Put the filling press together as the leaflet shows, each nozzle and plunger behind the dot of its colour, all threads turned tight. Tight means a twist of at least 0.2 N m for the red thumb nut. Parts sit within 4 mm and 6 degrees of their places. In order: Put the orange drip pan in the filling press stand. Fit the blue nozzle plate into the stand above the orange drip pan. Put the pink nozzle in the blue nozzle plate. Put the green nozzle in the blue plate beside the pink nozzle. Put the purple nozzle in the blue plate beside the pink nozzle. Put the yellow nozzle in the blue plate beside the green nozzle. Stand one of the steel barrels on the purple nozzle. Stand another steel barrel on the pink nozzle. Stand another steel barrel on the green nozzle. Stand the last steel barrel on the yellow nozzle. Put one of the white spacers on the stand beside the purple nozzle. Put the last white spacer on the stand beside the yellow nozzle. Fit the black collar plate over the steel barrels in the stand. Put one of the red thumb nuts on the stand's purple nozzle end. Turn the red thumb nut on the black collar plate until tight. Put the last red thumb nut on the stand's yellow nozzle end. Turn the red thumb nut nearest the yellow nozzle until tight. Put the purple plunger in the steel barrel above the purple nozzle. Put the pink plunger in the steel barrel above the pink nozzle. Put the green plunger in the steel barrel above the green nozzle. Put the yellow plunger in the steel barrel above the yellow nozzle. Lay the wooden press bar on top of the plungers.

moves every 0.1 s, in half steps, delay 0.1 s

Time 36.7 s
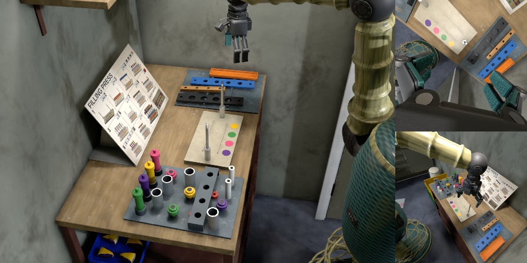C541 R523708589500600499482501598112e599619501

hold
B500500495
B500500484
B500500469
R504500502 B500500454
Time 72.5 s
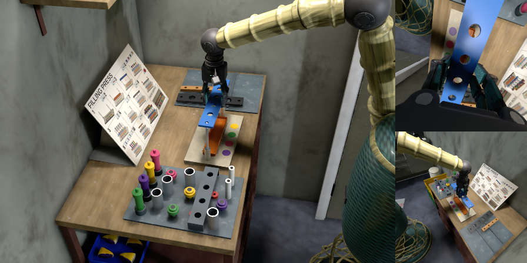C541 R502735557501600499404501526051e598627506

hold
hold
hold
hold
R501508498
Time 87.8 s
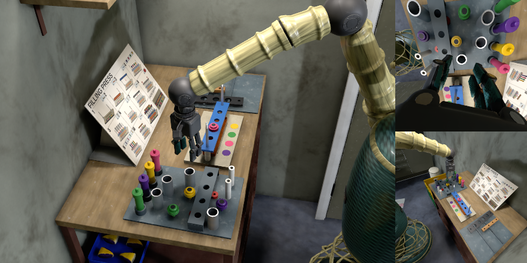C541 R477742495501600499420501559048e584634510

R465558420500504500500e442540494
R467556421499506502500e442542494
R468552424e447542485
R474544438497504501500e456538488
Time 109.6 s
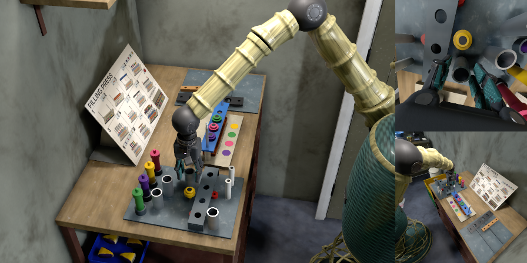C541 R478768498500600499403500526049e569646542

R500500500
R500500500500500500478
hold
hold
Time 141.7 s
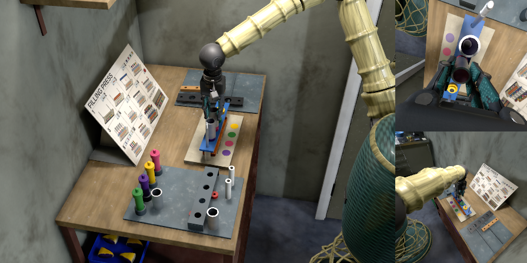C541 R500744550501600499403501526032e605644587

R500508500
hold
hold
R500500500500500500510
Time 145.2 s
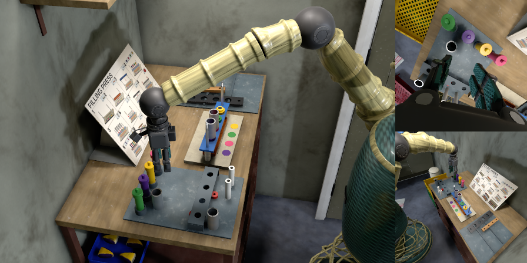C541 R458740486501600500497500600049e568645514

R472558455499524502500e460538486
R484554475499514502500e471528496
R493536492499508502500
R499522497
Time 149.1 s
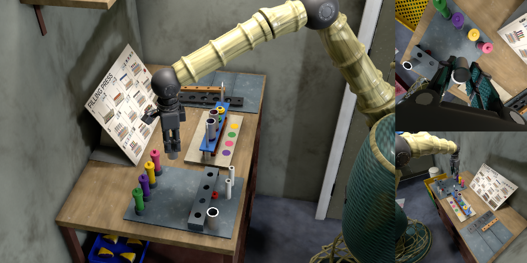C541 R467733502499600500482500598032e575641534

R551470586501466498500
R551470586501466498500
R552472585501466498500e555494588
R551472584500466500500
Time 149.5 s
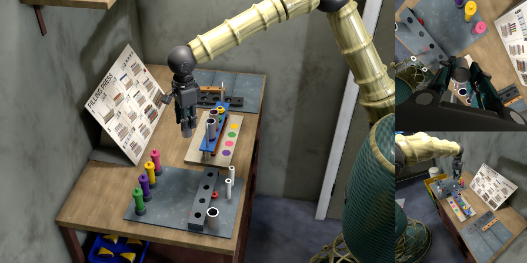C541 R478726521500600500457500590032e587636552

R551472586500466500500
R551470586501466498500
R551470586501466498500
R550472585501466498500
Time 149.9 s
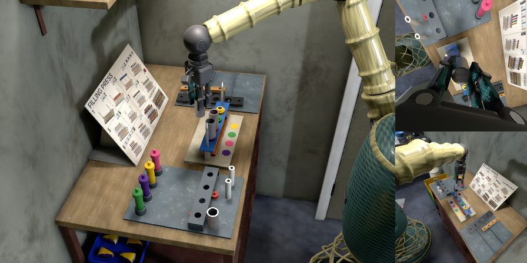C541 R490720539499600499435500576032e601637571

R551482584501466498500e556522578
R549494583501466498500
R540522569501472498500
R530552550500480500500
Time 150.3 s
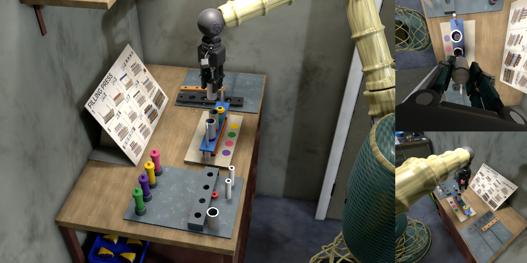C541 R501717558500600499417500556032e614641588

R515578526500490500500
R506586510501496498500e487522525
R503576504
R500558500
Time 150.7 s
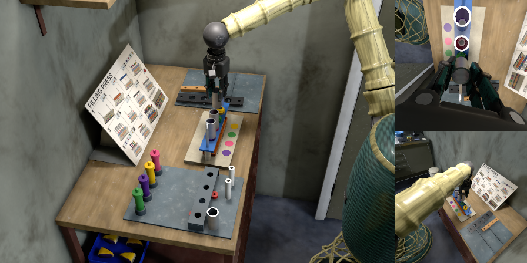C541 R504734563500600500413501550032e615646596

R501538498
R501522498
hold
R501500498
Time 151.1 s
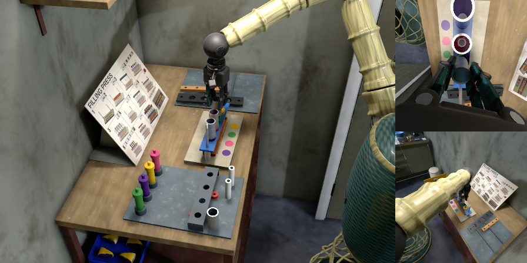C541 R504742563500600500414500550032e613648597

hold
hold
hold
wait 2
R498508499
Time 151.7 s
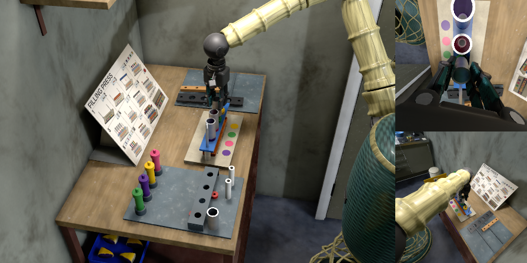C541 R504742563500600500414500550032e613648597

R498518499499500502500
R501520498
R501516498
R501510498
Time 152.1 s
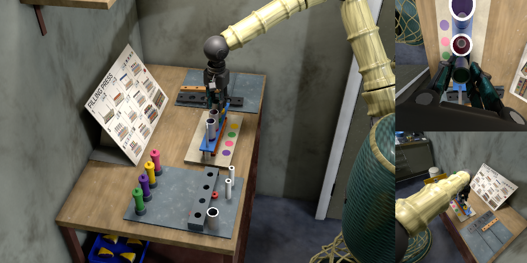C541 R504745563500600499413500550032e612649598

R498506499
R500504500
hold
hold
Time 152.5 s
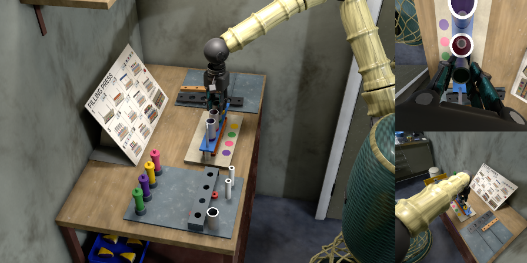C541 R504747563500600499413500550032e611649598

R500500500500500500510
hold
hold
hold
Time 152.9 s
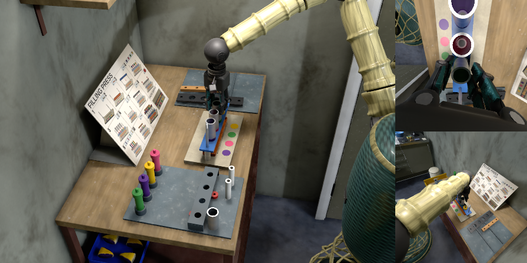C541 R504747563499600499413500550043e612649598

hold
hold
R499476497
R499450497
R500440496e515492497
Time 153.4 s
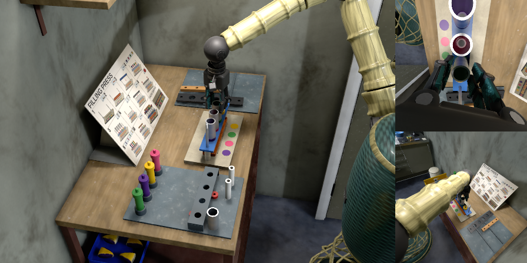C541 R504744563499600499414500550042e612649598

R501446489
R497464467
R494478438
R493484415
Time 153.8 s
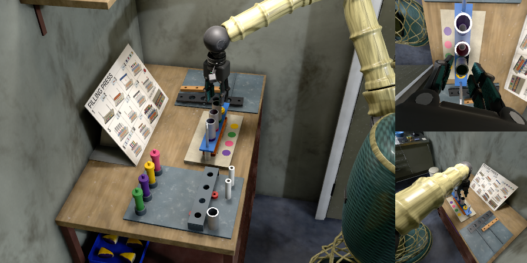C541 R503734558499600499413500550042e614646595

R494486401501500498507
R494486397e469478447
R491486393
R492488396
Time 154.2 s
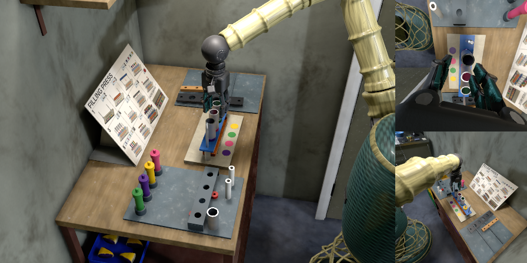C541 R502730536500600500413500550049e608640584

R493488394
R493494394
R494500397e466490445
R494510397
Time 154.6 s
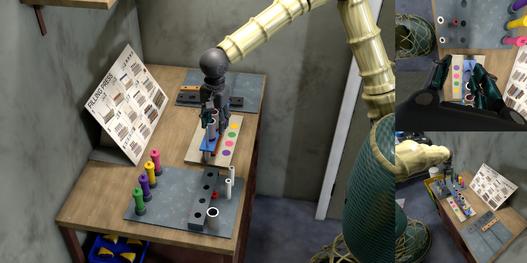C541 R500728516500600500413500550049e601636569

R491516398
R491522398
R493528399
R495532400
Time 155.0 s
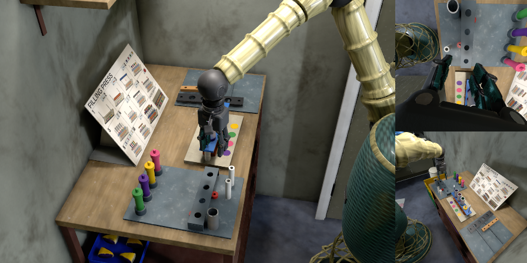C541 R499733490500600500413500550049e593634555

R494532401e459508437
R494532401
R493536403
R494548413
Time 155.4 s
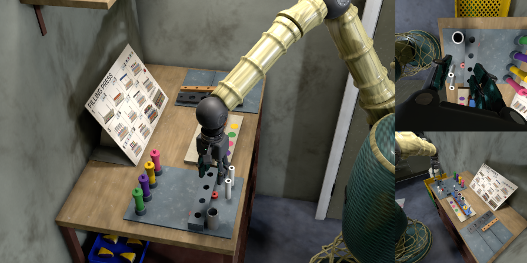C541 R497740468500600500414500550049e584635539

R496558432
R497560460
R499552481
R500538496
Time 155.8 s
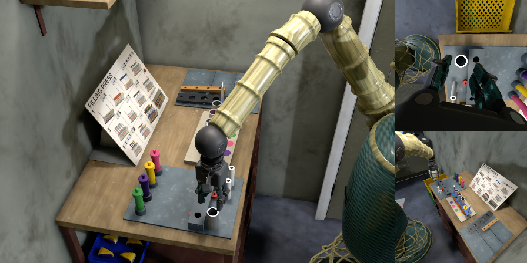C541 R496752455500600500413500550049e576639526

R500522500
R500510500
hold
hold
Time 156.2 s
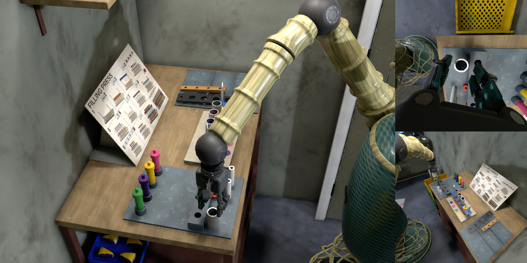C541 R496757455500600500414500550049e573640525

hold
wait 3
R500518500
R499536497
R499542497e480514494
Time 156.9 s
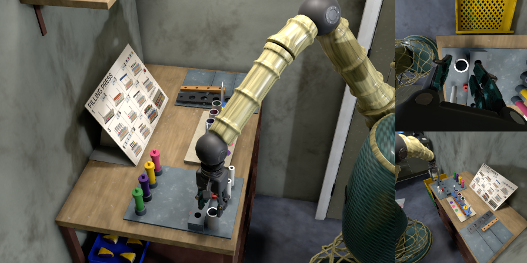C541 R496757455500600500414500550049e573641525

R501538498e483512498
R500530500
R500520500
R500512500
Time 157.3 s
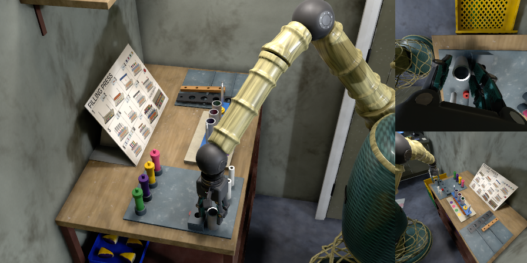C541 R496766455500600500413500550049e569644523

R500508500
hold
R500502500
R500500500500500500478
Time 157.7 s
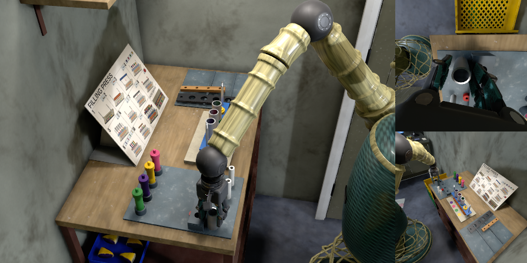C541 R496768455500600500414500550049e568644523

hold
hold
hold
hold
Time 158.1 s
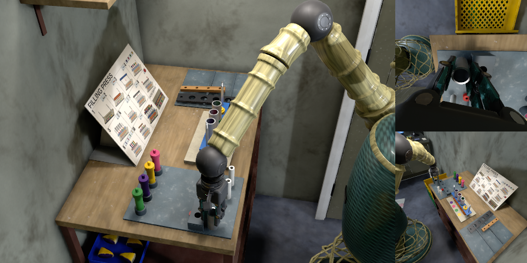C541 R496769455500600500414500550032e568644523

hold
R500474500
R501446503
R503420515
R505410530
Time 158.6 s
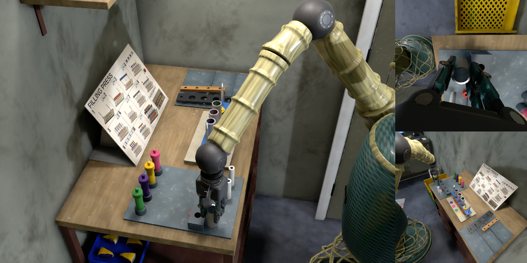C541 R496763455500600500413500550032e571642524

R504416552
R506432574e541480567
R508450591e541486576
R509462598e540490574
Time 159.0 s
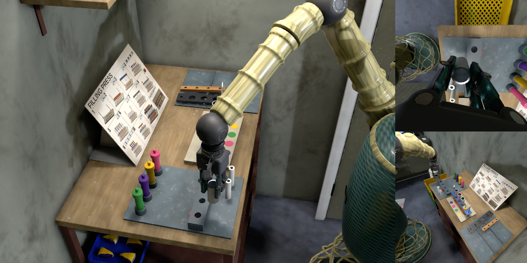C541 R497747464500600499414500550032e581637535

R508468600e541492572
R510470600e542494570
R510470600e543498568
R510470600e544500566
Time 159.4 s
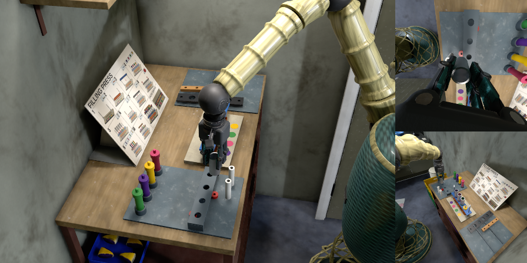C541 R499738485500600499413500550032e590635552

R508470600e543502564
R508470600e543504564
R508470600e544506562
R509470602502500501500e544508558
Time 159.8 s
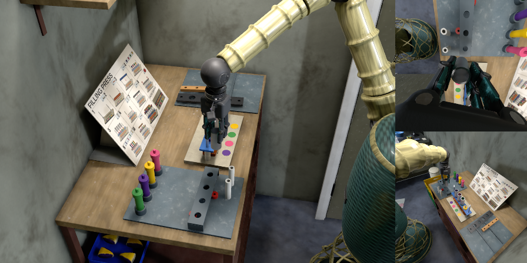C541 R501731510500600499413500550032e600636567

R507470601e544510558
R508470600
R508470600
R510470600
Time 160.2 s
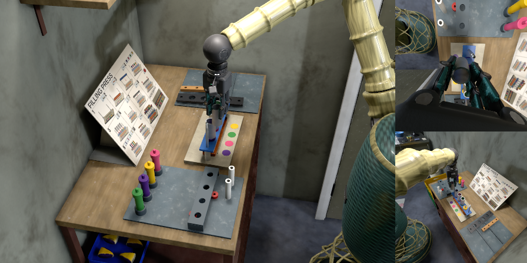C541 R503724533499600499413500550032e610638581

R510470600
R507470601e534520547
R508476600e529524547
R507490597
